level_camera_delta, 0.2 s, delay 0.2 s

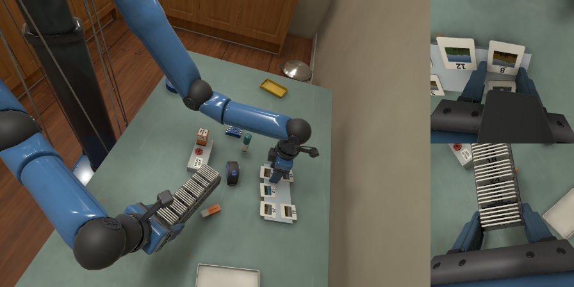R -50 604 230, 37 79 49, 79 0 -61, 62. L 287 748 467, 0 100 0, 19 0 98, 49. Base. Camera 773, 8 79 61, 99 -11 0

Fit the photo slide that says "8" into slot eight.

R500499500500500500490 L489468482490470505494 B500500500
